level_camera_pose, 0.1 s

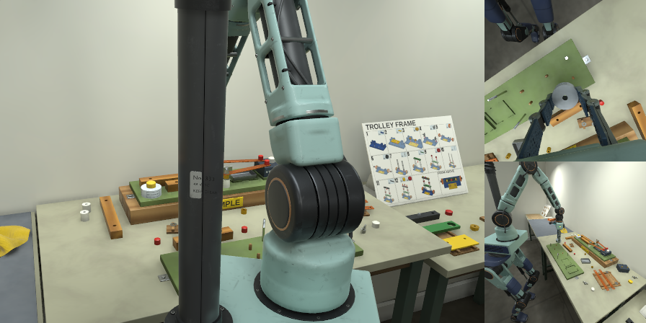R -74 518 983, 1 100 1, -99 1 -13, 51. Base. Camera 627, 1 35 94, 100 -4 0
R481630496501600501401501487051 B500500500

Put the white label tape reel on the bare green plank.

R479630483501600500401501487050
